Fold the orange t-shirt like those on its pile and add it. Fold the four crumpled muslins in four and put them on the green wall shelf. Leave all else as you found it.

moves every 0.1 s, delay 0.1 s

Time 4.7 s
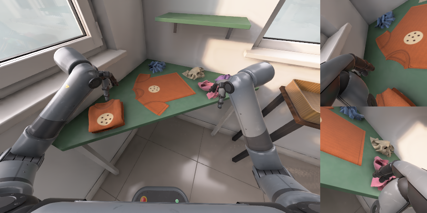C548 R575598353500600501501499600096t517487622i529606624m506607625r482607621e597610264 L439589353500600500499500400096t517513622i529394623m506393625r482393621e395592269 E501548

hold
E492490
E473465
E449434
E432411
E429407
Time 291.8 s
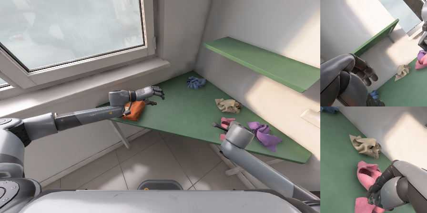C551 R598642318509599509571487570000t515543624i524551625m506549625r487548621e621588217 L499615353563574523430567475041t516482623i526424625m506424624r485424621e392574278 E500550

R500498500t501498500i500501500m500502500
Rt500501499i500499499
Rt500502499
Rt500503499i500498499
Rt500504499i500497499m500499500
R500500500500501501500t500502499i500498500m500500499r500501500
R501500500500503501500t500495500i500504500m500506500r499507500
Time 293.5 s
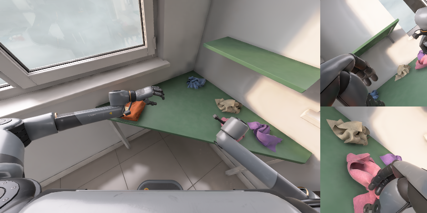C551 R601648318502600501591498542028t517524623i525569625m506568625r485569621e615599223 L499615353563574523430567475041t516482623i526424625m506424624r485424621e392574278 E500550

R502514500499505502500
R501512499499503501500
R500508499500502501500
hold
R501501500
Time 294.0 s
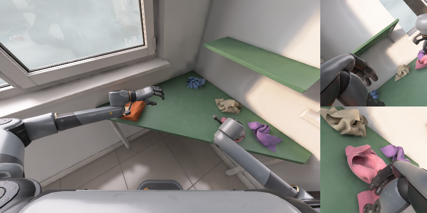C551 R602654317499600500594501535028t517524623i525568625m506568625r485569621e614601224 L499615353563574523430567475041t516482623i526424625m506424624r485424621e392574278 E500550

hold
hold
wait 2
R500502500
R500503500
R500504500
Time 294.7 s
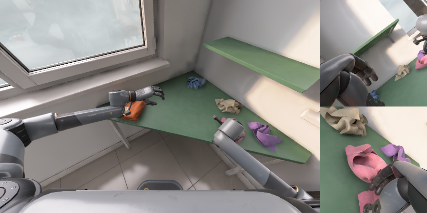C551 R602654318499600500594500535027t517524623i525568625m506568625r485569621e614601224 L499615353563574523430567475041t516482623i526424625m506424624r485424621e392574278 E500550

R500504500
Rr500501500
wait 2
Rt500504501i499493500m500496501r500496500
R499503500
R499504500t500505500i499493499m500496500r500496500
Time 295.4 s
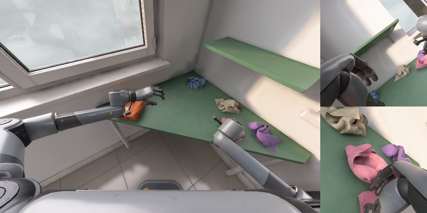C551 R602655318500600500594500535021t517527624i525563625m506565624r486566621e614601224 L499615353563574523430567475041t516482623i526424625m506424624r485424621e392575278 E500550

Rt500506499i499493499m500495500r500496500
Rt500506500i499494500r500496500
Rm500497501r500496500
R500504499t500504500i499494500m500497501r500496500
Rt500506500i499493500m500497501r500496500
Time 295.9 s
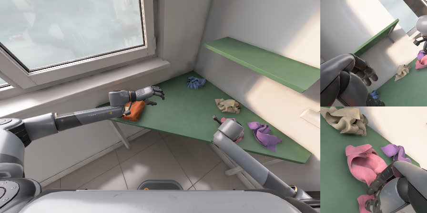C551 R602655318500600501594500535008t517533624i524556625m506559624r486560621e614601224 L499615353563574523430567475041t516482623i526424625m506424624r485424621e392575278 E500550

Ri499493499m500496501r500496500
Rt500506500i499493499m500496501r500496500
Rt500507499m500496500r500496500
Rt500508499m500501500r500496500
Rt500509499r500496500
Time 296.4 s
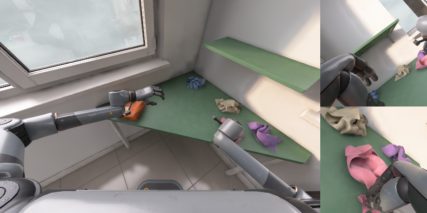C551 R602655318500600501594500535000t517537625i524549624m506554624r487554621e614601224 L499615353563574523430567475041t516482623i526424625m506424624r485424621e392575278 E500550

Rt500509499r500495500
Rt501513496i499494498m500497500r500495500
Rt503524490i499487494m500493498
Rt505532484i499482491m500491496
Rm500493497
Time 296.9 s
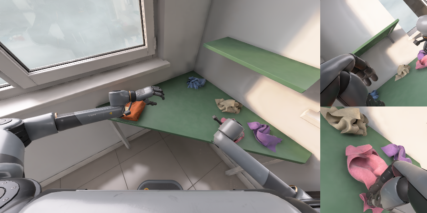C551 R602655318499600501594500535000t515544623i524550625m506551623r487548621e614601224 L499615353563574523430567475041t516482623i526424625m506424624r485424621e392575278 E500550

hold
hold
hold
R500504499
hold
Rt506526487
hold
hold
R500505499
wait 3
R500499500500498499500
R499497500500496498500
R499491501501494496500
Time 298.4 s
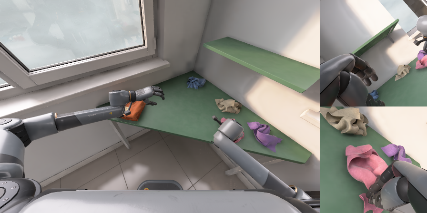C551 R602654318501600501593499537000t515545623i524550625m506551623r487548621e614601223 L499615353563574523430567475041t516482623i526424625m506424624r485424621e392574278 E500550

R497485501501492495500
R496480502502490494500
R495478504503488494500
R495478505504487494500
R494479506504488495500e511484499
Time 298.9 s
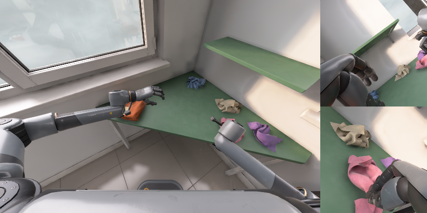C551 R600645319510599506584488553000t515545623i524550625m506551623r487548621e618595222 L499615353563574523430567475041t516482623i526424625m506424624r485424621e392574278 E500550

R493479506504488495500t504516493i499491495m500498499r500504500
R492478508504487495500
R491479509504487496500t504514494i499492496r500503500
R491479509504487496500t503511495i499493497m500499499
R490480510504487497500t501503498i500497499m500501501
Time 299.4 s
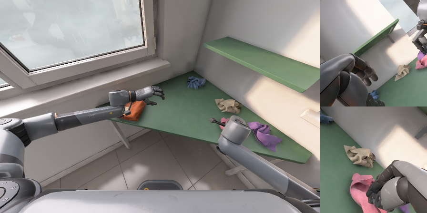C551 R596633324517597516568476570000t515545623i524552625m506552623r487551621e623587223 L499615353563574523430567475041t516482623i526424625m506424624r485424621e392574278 E500550

R489480511504488497500t501501499i500499500m500502501e507487503
R489482511504489497500t501501499e507487505
R491485510504490498500e505490502
R493489508503492499500
R495492506502494499500
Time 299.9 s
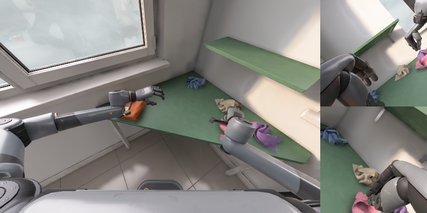C551 R591624330518595527551468580000t515542622i524552625m506554624r487551621e626582224 L499615353563574523430567475041t516482623i526424625m506424624r485424621e392574278 E500550

R497496503
R499499501m500499500
hold
hold
R500502497501500500500t501498500i500503500m500503501r500504501
R500504494502499500500t500482503i502519503m500515503r499517503
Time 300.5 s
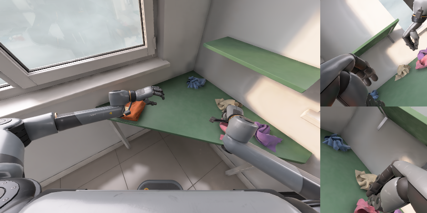C551 R590622331517594529547466582000t515542622i524552625m506553624r487552621e626581224 L499615353563574523430567475041t516482623i526424625m506424624r485424621e392574278 E500550

R500507491503499499500t499466502i504538502m500534502r497534501
R500509488504498498500t501463500i503536499m500534499r497535499
R501512486505498497500t501473498i502522497
R502514485506498497500i501509498m500510498r499511498
R501515485506499497500e496498482
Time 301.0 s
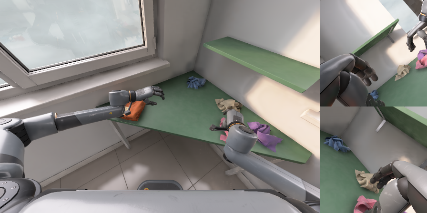C551 R590627325520591536543459580071t516503624i528591625m506590625r484590621e624580215 L499615353563574523430567475041t516482623i526424625m506424624r485424621e392574278 E500550

R501515485506499497500t500499500i500501500
R501516486506499497500
R502516487506499497500t501501500i500499499
R502516487506500497500
R503517486507500497500
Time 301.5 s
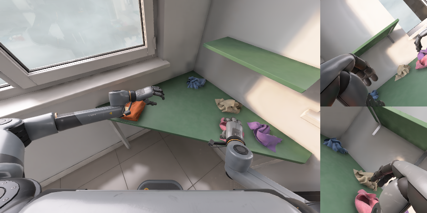C551 R591635318524585547539448576075t516501623i528592625m506592625r483593621e621581206 L499615353563574523430567475041t516482623i526424625m506424624r485424621e392574278 E500550

R502517486507500497500
R503518485507500497500e494503492
R503518487507500497500e496504495
R503519489506500497500
R502518492504500498500
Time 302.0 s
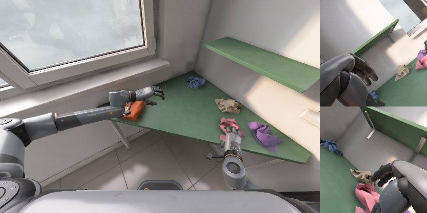C551 R593645310529577557535436568075t517501623i528592624m506592625r483593621e618584202 L499615353563574523430567475041t516482623i526424625m506424624r485424621e392574278 E500550

R502518495502500499500
R503519498
R503519500
R503518502500500500500
R502516503
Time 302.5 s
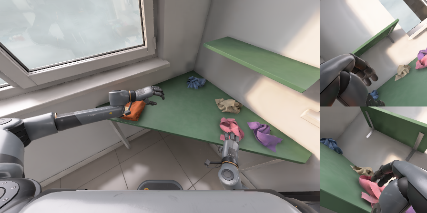C551 R594655309530575559534433566075t517501623i528592624m506592625r483593621e615589202 L499615353563574523430567475041t516482623i526424625m506424624r485424621e392574278 E500550

R501512503
R501508502
hold
R500501501
hold
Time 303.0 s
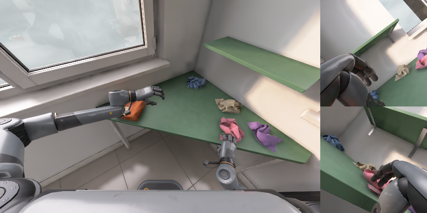C551 R595660310530574560534433566075t517501623i528592624m506592625r483593621e614591204 L499615353563574523430567475041t516482623i526424625m506424624r485424621e392574278 E500550

hold
R501502499
R502505499
R501505499
R500504500
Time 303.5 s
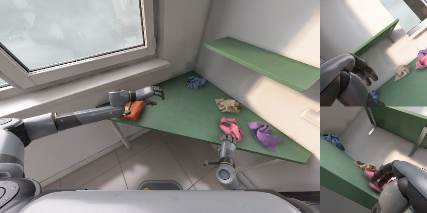C551 R595661310530575559534433566075t517501623i528592624m506592625r483593621e614592204 L499615353563574523430567475041t516482623i526424625m506424624r485424621e392574278 E500550

R501504500500500499500
R501503499
R499502498
R498501496501500500500
R497500494
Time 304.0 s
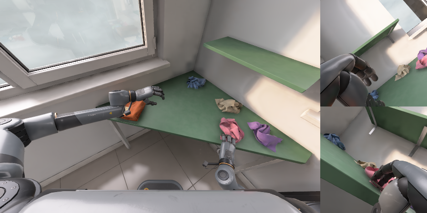C551 R595663309531574560534433566075t517501623i528592624m506592625r483593621e613593204 L499615353563574523430567475041t516482623i526424625m506424624r485424621e392574278 E500550

R497501493501500500500
R497501493502500499500
R497501493502500499500
R496501493502500499500
R496501493502500499500
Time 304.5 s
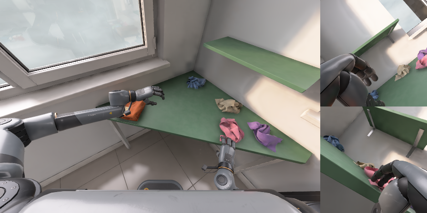C551 R593663305532572562533430564075t517501623i528592624m506592625r483593621e612593202 L499615353563574523430567475041t516482623i526424625m506424624r485424621e392574278 E500550

R496501493503500499500
R497501493503500498500
R497501493503500498500
R496502493503500498500
R496502493504500498500
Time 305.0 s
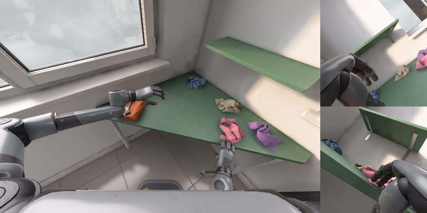C551 R591664302534567566530426560075t517501623i528592624m506592625r483593621e611594201 L499615353563574523430567475041t516482623i526424625m506424624r485424621e392574278 E500550

R496501493504500499500
R497500496502500499500
hold
hold
hold
R501496501
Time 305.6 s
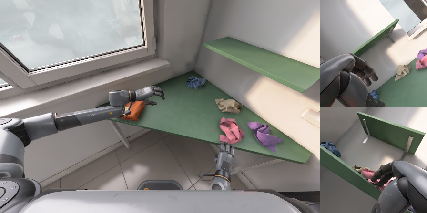C551 R590664300535564568529423557075t517501623i528592624m506592625r483593621e610595200 L499615353563574523430567475041t516482623i526424625m506424624r485424621e392574278 E500550

R501492501498501501500e505494501
R501492502
R502493504498500501500
R503495507497500501500
R505496509497500502500
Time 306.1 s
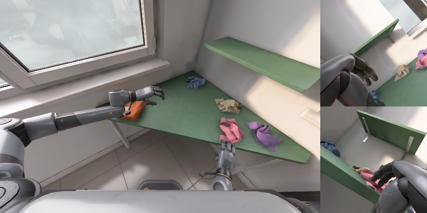C551 R591661301534567566531426559075t517501623i528592624m506592625r483593621e612592201 L499615353563574523430567475041t516482623i526424625m506424624r485424621e392574278 E500550

R506496511497500502500
R507497512497500501500
R506498512498500501500
R505499510498500501500
R504500507498500501500
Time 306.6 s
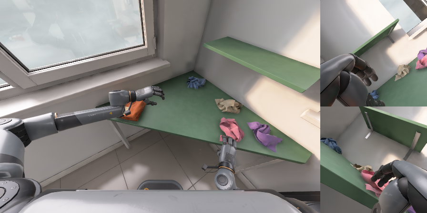C551 R594659307533571562533430563075t517501623i528592624m506592625r483593621e614591203 L499615353563574523430567475041t516482623i526424625m506424624r485424621e392574278 E500550

R502502504498500501500
R501504503
R501505502
R500504500
R500502500
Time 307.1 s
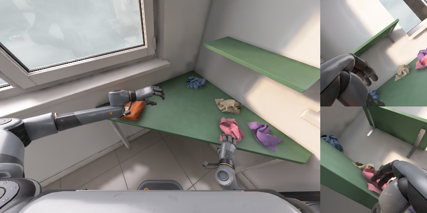C551 R595661309532573561533431565075t517501623i528592624m506592625r483593621e614592204 L499615353563574523430567475041t516482623i526424625m506424624r485424621e392574278 E500550

hold
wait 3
R500501500
R500502500
R500503500500500501500
hold
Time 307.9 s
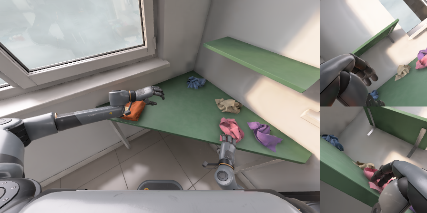C551 R595662309532573561534432565075t517501623i528592624m506592625r483593621e613593204 L499615353563574523430567475041t516482623i526424625m506424624r485424621e392574278 E500550

R500502500
R500502500
R500502500
R500502500
R499503500
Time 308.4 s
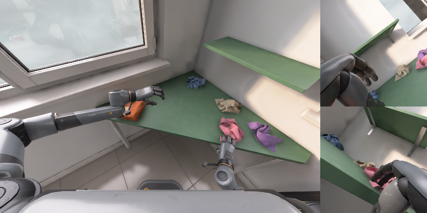C551 R595663309531573561534432565075t517501623i528592624m506592625r483593621e613593204 L499615353563574523430567475041t516482623i526424625m506424624r485424621e392574278 E500550

R499503499
R500503499
R500503500499499500500
R500500500500500500500r500498501
Rm500498500
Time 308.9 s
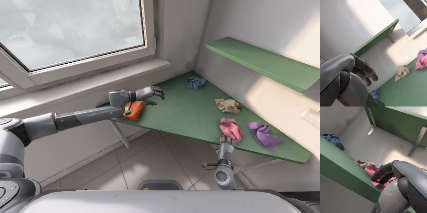C551 R595664309531573561533432565076t517501623i528593624m506594624r483594621e613594205 L499615353563574523430567475041t516482623i526424625m506424624r485424621e392574278 E500550

hold
Rr500497500
Rm500498500
hold
R500501500499499501500
R500501499
R499501498
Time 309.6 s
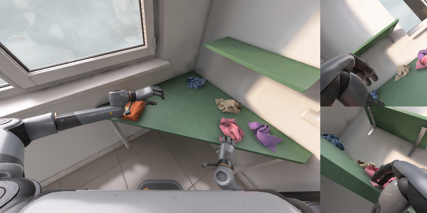C551 R595664309531573561533432565075t517501623i528593624m506593624r483593621e613593204 L499615353563574523430567475041t516482623i526424625m506424624r485424621e392574278 E500550

R498501497
R498501495m500498501
R497501494
R496501493
R496501492m500497500
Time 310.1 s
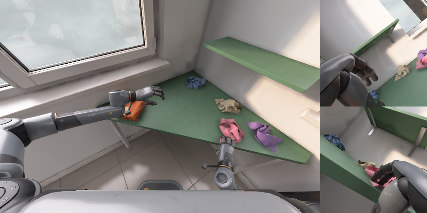C551 R594664307531573561533432565075t517501623i528593624m506593625r483593621e613593203 L499615353563574523430567475041t516482623i526424625m506424624r485424621e392574278 E500550

R497501492
R497501492m500496500
R497501492
R496501492
R496501492m500496499
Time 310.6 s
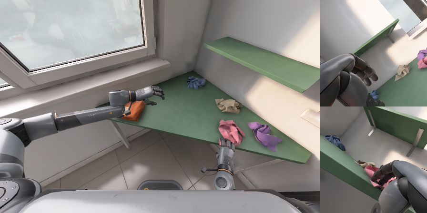C551 R592664303531573561533432565075t517501623i528593624m506593625r483593621e612592201 L499615353563574523430567475041t516482623i526424625m506424624r485424621e392574278 E500550

R497501493
R498501493
R498501494r500498500
R499501496m500498500
R499501498r500498500
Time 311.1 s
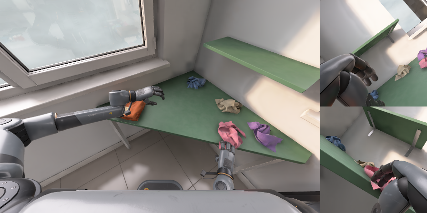C551 R590664300531573561533432565074t517501623i528593624m506592624r483592621e612591199 L499615353563574523430567475041t516482623i526424625m506424624r485424621e392574278 E500550

hold
R500501499
Rm500499501
hold
Rr500499500
